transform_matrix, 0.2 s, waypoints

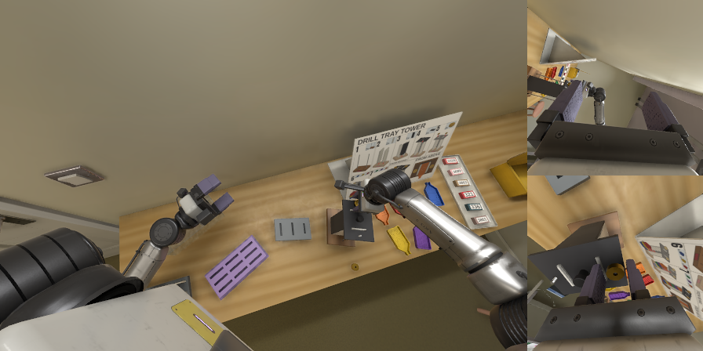R 540 -135 195, 0 0 -100, 90 44 0, 35. L 293 235 317, 96 -26 4, 3 27 96, 94. Base. Camera 208 32 867, 32 22 -92, 56 -83 0
right matrix: -0.440 0.898 -0.001 0.540 0.898 0.440 0.003 -0.135 0.003 0.001 -1.000 0.195; gripper: 0.035
left matrix: 0.263 0.033 0.964 0.293 0.926 0.272 -0.262 0.235 -0.271 0.962 0.041 0.317; gripper: 0.094
base: 0.000 0.000 0.000

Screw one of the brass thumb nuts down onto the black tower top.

right matrix: -0.804 0.594 -0.002 0.540 0.594 0.804 0.003 -0.135 0.003 0.001 -1.000 0.195; gripper: 0.034
